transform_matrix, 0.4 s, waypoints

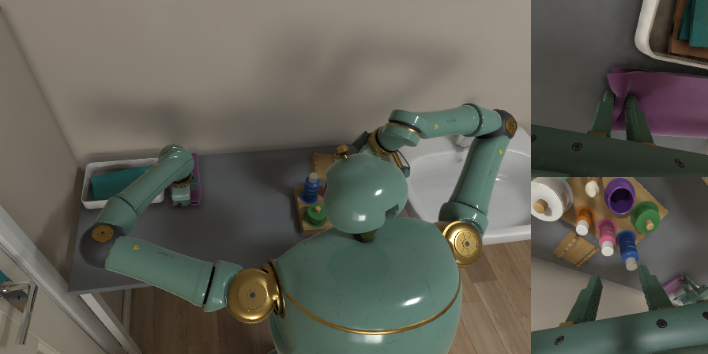R 408 -99 221, 32 26 -91, -64 77 0, 48. L 549 331 16, 13 -2 -99, 98 -15 13, 16. Base. Camera -149 337 996, 58 -21 -79, -27 -96 6
right matrix: -0.698 -0.642 0.319 0.408 -0.585 0.767 0.263 -0.099 -0.413 -0.003 -0.911 0.221; gripper: 0.048
left matrix: 0.155 0.980 0.128 0.549 0.988 -0.153 -0.020 0.331 0.000 0.130 -0.992 0.016; gripper: 0.016
base: 0.000 0.000 0.000

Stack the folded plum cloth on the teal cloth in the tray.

left matrix: 0.155 0.979 0.129 0.555 0.988 -0.154 -0.016 0.331 0.005 0.130 -0.991 0.014; gripper: 0.008
